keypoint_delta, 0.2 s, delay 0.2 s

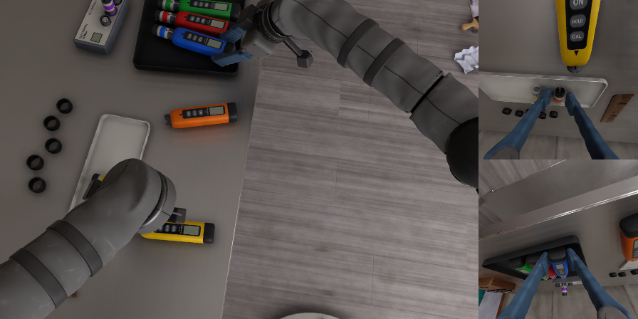R -23 768 513, -53 82 23, -32 6 -94, 34. L -245 771 190, -47 87 17, -34 0 -94, 31. Camera 798, 1 94 34, 100 -1 0

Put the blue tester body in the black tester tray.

R497502518501493501523496565 L500501500500500500500500500
